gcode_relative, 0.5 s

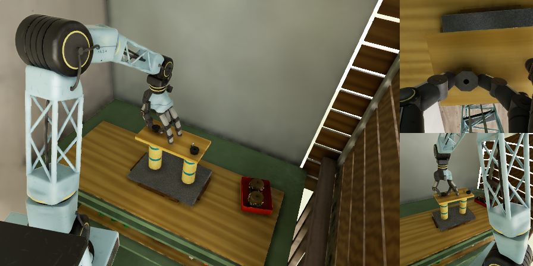R 615 -128 265, 0 0 -100, -39 -92 0, 29, tips 0 -27 176, 30 95 176, 0 25 178, -30 94 176. Camera -345 -345 1062, 77 3 -64, 13 -98 12

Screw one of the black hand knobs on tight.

G91 G1 X0.3 Y0.5 Z-0.6 A0.0 B0.3 C-46.8 S14.5
